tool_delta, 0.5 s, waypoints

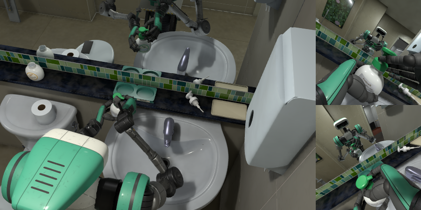R -165 1147 873, -61 50 61, 75 11 66, 25, tips 16 29 125, 22 62 126, 4 76 128, -12 95 122, -27 94 107. L -166 1231 878, 90 27 35, 31 16 -94, 78, tips 13 0 125, 20 -98 126, 4 -89 125, -12 -91 122, -27 -92 108. Base. Camera 2310, 1 80 59, 100 -1 0

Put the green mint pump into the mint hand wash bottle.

R495501498500500500485t500513496i500494498m499493499r500500500l500501499 L501500499500500500485t504462496i500515502m501510499r500500500l500498500 B500500500
